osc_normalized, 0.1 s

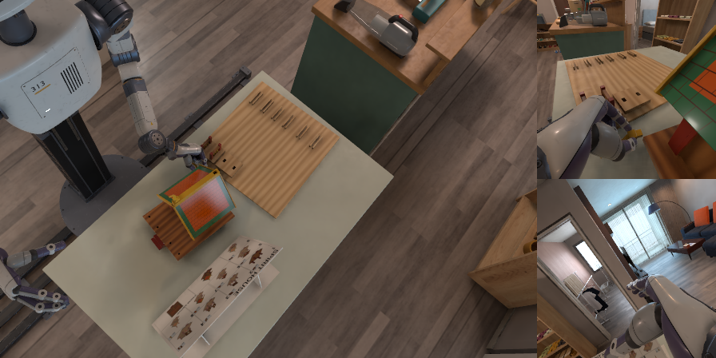R 508 -299 618, 60 74 -30, 80 -58 14, 96, tips 15 -12 123, 21 106 124, 4 106 125, -13 107 122, -28 104 102. L 385 234 28, 59 -9 -80, -18 -98 -3, 4, tips 16 -32 125, 16 -59 126, 7 -44 66, -10 -41 59, -20 -38 54. Base. Camera 838 -230 1581, -15 36 -92, 76 64 13

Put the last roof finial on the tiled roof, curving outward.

[0.000, 0.000, 0.000, 0.000, 0.000, 0.000, -1.00, 0.000, 0.000, 0.000, 0.000, 0.000, 0.000, 0.000, 0.000, 0.000, 0.000, 0.000, 0.000, 0.000, 0.000, 0.000, 0.004, 0.007, 0.099, 0.010, 0.032, -0.076, 1.00, 0.000, 0.000, 0.000, 0.000, 0.000, 0.000, 0.000, 0.000, 0.000, 0.000, 0.000, 0.000, 0.000, 0.000, 0.000, 0.000, 0.000, 0.000]
